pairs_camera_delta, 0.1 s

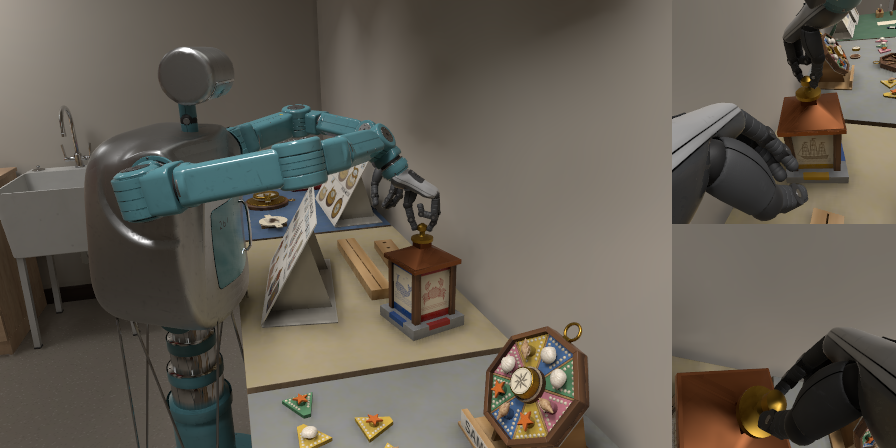R 202 4 1224, 4 95 32, 94 7 -34, 10, tips 16 29 125, 16 64 125, 6 45 69. L 122 -58 1411, -27 96 -9, -79 -16 59, 15, tips 15 -32 124, 21 -62 125, 4 -62 125. Base. Camera 648, -4 -95 -32

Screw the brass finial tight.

R: position x=+0 y=+0 z=+0 grip=+6 thumb thumb_x=+0 thumb_y=-4 thumb_z=+0 index index_x=-1 index_y=+5 index_z=+0 middle middle_x=+0 middle_y=+0 middle_z=-1 | L: position x=+0 y=+0 z=+0 grip=+1 thumb thumb_x=+0 thumb_y=+1 thumb_z=+0 index index_x=+0 index_y=+0 index_z=+0
